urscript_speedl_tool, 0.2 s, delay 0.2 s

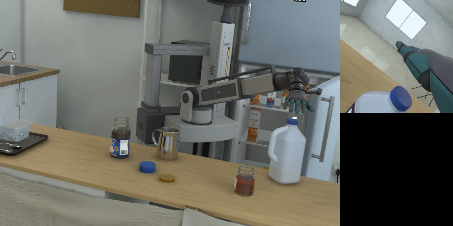R 519 429 1652, -8 92 -39, -25 -40 -88, 27, tips 56 104 74, 27 141 91, 4 150 97, -17 141 93, -40 120 81. Camera 670, 2 25 97, 100 -8 0

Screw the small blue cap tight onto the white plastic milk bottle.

speedl(in_tool([0.004, -0.035, 0.093, -0.06, 0.00, 0.00]), a=5)
rq_move(181)
set_thumb([0.000, 0.000, 0.000])
set_index([0.000, 0.000, 0.000])
set_middle([0.000, 0.000, 0.000])
set_ring([0.000, 0.000, 0.000])
set_little([0.000, 0.000, 0.000])
